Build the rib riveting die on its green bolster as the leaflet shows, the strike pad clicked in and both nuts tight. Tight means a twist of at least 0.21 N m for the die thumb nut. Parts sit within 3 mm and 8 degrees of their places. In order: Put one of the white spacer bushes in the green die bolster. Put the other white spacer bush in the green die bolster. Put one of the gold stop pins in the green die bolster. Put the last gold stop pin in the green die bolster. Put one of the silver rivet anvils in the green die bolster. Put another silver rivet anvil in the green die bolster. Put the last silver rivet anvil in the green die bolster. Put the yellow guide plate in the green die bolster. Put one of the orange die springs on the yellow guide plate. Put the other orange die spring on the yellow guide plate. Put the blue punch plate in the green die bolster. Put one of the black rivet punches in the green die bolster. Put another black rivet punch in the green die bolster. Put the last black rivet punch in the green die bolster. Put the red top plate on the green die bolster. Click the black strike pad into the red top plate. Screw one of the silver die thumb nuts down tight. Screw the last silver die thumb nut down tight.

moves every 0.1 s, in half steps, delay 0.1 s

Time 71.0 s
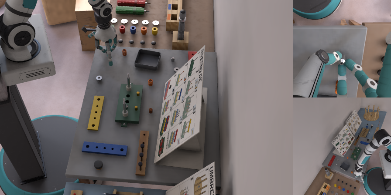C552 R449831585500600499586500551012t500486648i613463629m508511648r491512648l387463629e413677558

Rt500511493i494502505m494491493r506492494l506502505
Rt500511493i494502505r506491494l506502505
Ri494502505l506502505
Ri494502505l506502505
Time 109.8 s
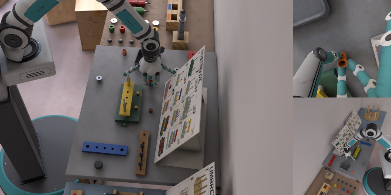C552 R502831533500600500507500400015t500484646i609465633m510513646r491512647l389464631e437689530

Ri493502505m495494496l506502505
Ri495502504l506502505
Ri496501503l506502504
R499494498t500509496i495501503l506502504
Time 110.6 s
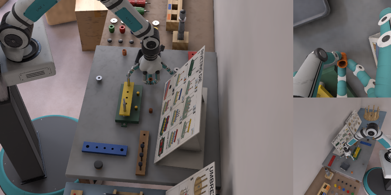C552 R502825533500600500507500400015t500484646i599468640m510513646r491512646l405469642e433685530

R483412471i499501501m495493496l505502503
R473416455t500510494i499500500m494492495r506493495
R461428435500498500500t500512493i501500499m493491494r507492494
R450442418501496502500m492490493r508491493
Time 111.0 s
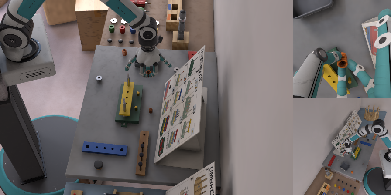C552 R497807526501600500508500400015t500485646i596469642m510513646r491512646l410471645e420674526

R443456405t500512493i498501501
R442466402498498501500
R441470400498496501500i496501502r507491494
R443472404
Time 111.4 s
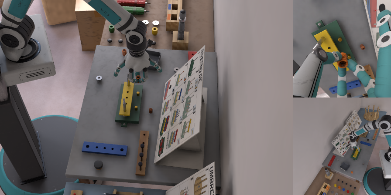C552 R485798505500600500510500401015t500485646i595469643m510513646r491512646l411471645e408668519

R449478416498498501500
R459484431498498501500i497501501
R474502457
R487516479t500510494i497501501m494491494r507493495l501500500
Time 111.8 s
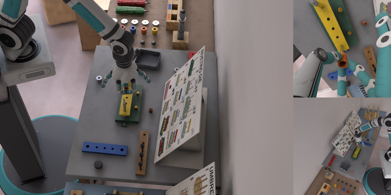C552 R476794489500600500512500401015t500485646i591470644m510513646r491512646l411471645e402667516

R494514492t500509495m494492495r506494496
Rm495493496
Rr505494496
Rt500509496m494493496
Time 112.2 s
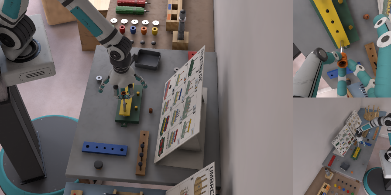C552 R475796487500600500512500401015t500485646i589471645m510513646r491512646l412471645e403667515

R500500500
R500502500
R498506501
R498514501
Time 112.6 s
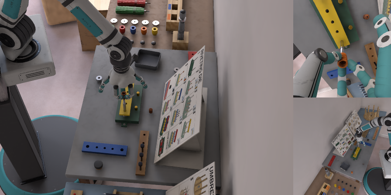C552 R475797487500600500512500401015t500485646i589471645m510513647r491512646l412471645e404667515

R498524501
R498534501
R498538501
R498530501
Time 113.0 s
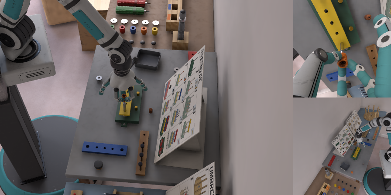C552 R475803487500600500512500401015t500485646i589471645m510513647r491512646l412471645e408669513

R497520499
R497508499
R497502499
hold
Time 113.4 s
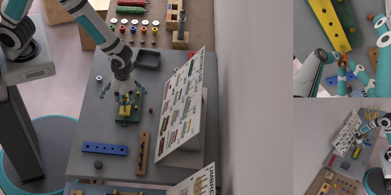C552 R475807487500600500512500401015t500485646i589471645m510513647r491512646l412471645e410670513

hold
R498514501
R498530501
R500542500
R500546500
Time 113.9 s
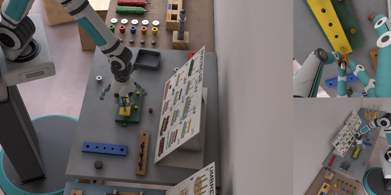C552 R475810487500600500512500401015t500485646i589471645m510513647r491512646l412471645e412671512

R498538501
R497526499
R497512499
hold
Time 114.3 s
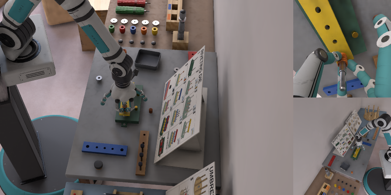C552 R475819487500600500512500401015t500485646i589471645m510513647r491513646l412471645e417675510

Rt500510494m494491494r507494495
Rt500511493m493490493r508493494
Rt500509495m495492495r506494496
Rt500503499m498497499r502498499
Rt500499500m500501500r499500500
Rt500499500m500501500r499500500
Rt500499500m500501500r499501500
Rt500499500m501501500
R500498500t500497500m502502500r498503500
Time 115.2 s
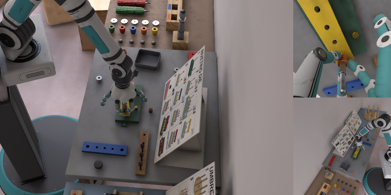C552 R475819487500600500512500401019t500483646i589471645m511515647r489514647l412471645e417675510

Rt500493500i508497496m504505500r497505500l492497496
Rt500494500i513496492m503504500r497505500l487496493
Ri513496492l487496492
Ri513496491l487496491
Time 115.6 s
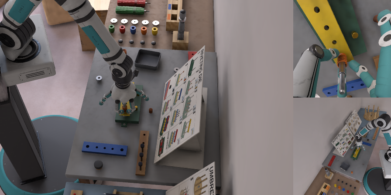C552 R475819487500600500512500401031t500476646i600468639m514519647r486519647l401468640e418675510

Rl489496492
Ri507498494l492497493
Ri506498495l494498495
R498494501
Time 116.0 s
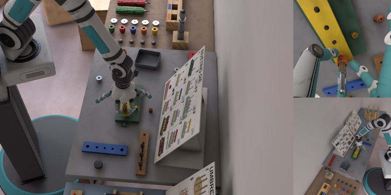C552 R475819487500600500512500401032t500476646i610464631m514519647r486519647l390464631e418675510

R498478501
R497456499
R497428499
R498410501500498500500
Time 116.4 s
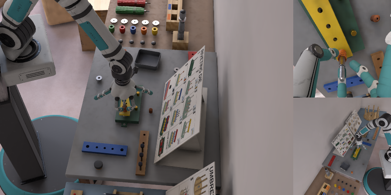C552 R475810487500600500512500401032t500476646i613463629m514519647r486519647l387463629e412671512

R496416504500496500500
R491438513500492500500
R481472534501478502500
R471500557501464502500
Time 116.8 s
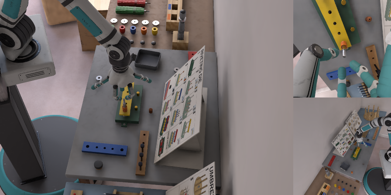C552 R473797491500600500520500402032t500476646i613463629m514519647r486519647l387463629e402666517

R460518581500450500500
R457522598502438499500
R464526607502432499500
R475528611500432500500
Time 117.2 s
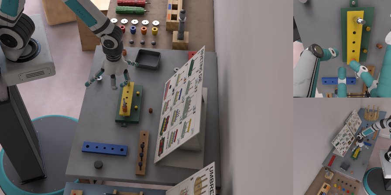C552 R465802511500600500560500420032t500476646i613463629m514519647r486519647l387463629e397664523

R488528614501432502500
R497528618503430501500
R507528617502430499500
R512528617502432499500
